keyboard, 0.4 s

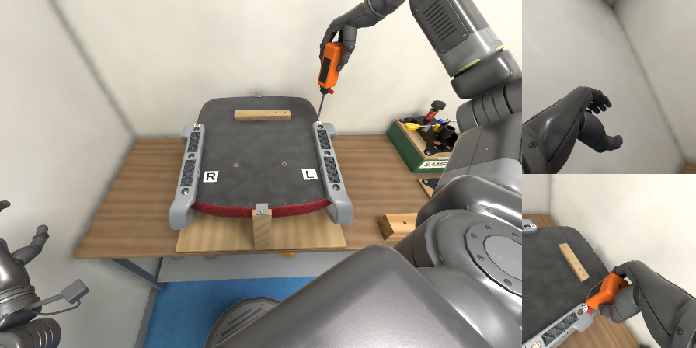R 197 236 593, -8 100 -4, -48 -1 87, 36, tips 15 21 124, 24 71 126, 6 72 126, -10 43 56, -22 41 51. L -464 361 185, -39 29 87, 35 93 -15, 60, tips 15 -9 124, 21 -84 125, 4 -84 125, -13 -85 121, -28 -87 109. Base. Head -29 50. Camera 714, 0 77 64, 100 0 0

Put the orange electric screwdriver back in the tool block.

R> d58 f4 w2 x15 L> x1
